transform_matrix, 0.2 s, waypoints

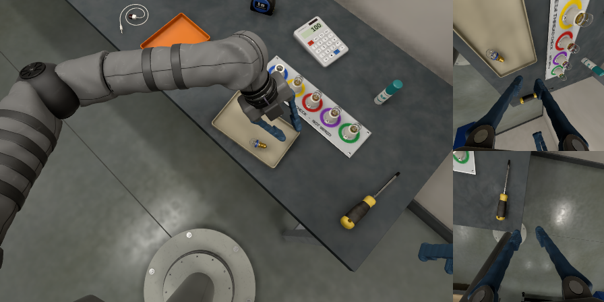R 420 -370 982, 1 0 -100, 1 -100 0, 34. L 559 -22 902, 7 -53 -85, 76 -53 39, 27. Camera 283 3 1531, 25 12 -96, 45 -89 0
right matrix: 1.000 0.014 0.007 0.420 0.014 -1.000 0.000 -0.370 0.007 0.000 -1.000 0.982; gripper: 0.034
left matrix: 0.651 0.756 0.067 0.559 0.666 -0.527 -0.527 -0.022 -0.364 0.388 -0.847 0.902; gripper: 0.027

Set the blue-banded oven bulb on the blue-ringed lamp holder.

right matrix: 1.000 0.014 0.006 0.420 0.014 -1.000 -0.002 -0.370 0.006 0.002 -1.000 0.982
left matrix: 0.176 0.984 0.034 0.538 0.813 -0.126 -0.569 0.010 -0.555 0.128 -0.822 0.887
